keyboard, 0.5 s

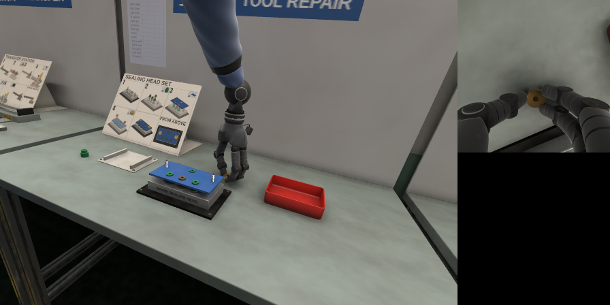R 33 329 629, 0 100 0, 62 0 -79, 19, tips 0 -21 176, 15 21 177, -15 19 177. Base. Camera 351, 4 37 93, 99 -11 0

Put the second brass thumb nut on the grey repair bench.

> z6 thumb 0 -17 5 index 0 14 3 middle 0 10 2
